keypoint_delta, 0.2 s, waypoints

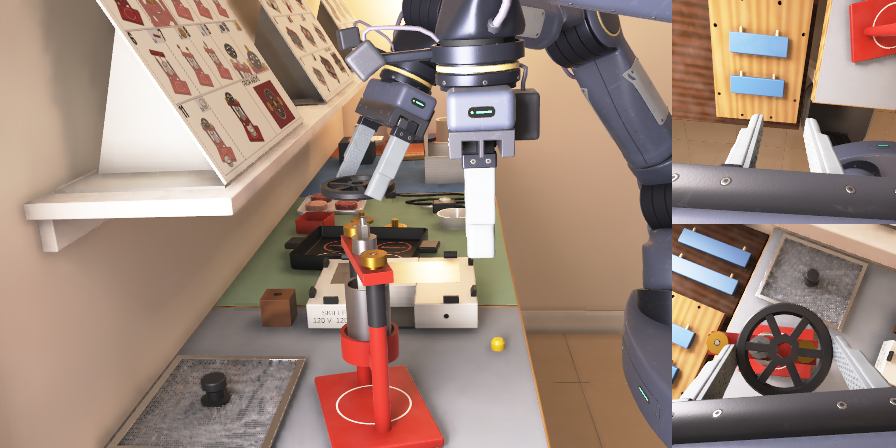R 17 202 866, -47 87 -16, -32 0 95, 91. L 105 183 572, 0 100 0, 14 0 99, 39. Base. Camera 500, -2 28 96, 100 7 0

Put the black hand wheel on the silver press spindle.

R502502471500500504502500494 L500500500 B500500500
